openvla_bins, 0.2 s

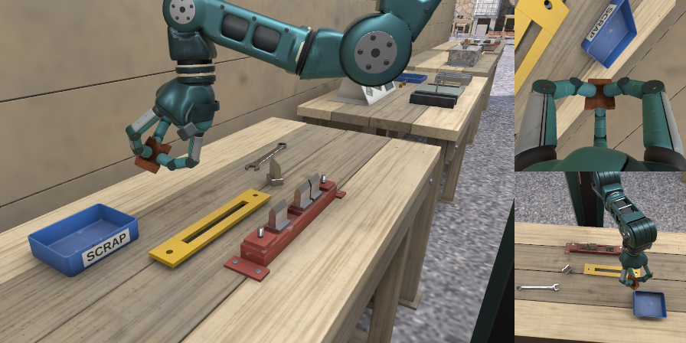R -179 -25 652, -59 69 41, -76 -65 2, 17, tips 0 -16 134, 13 7 136, -16 10 137. Base. Camera 389, 1 -92 -40

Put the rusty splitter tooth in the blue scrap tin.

115 126 124 163 84 103 4 128 128 128 128 128 128 128 128 128 128 128 128
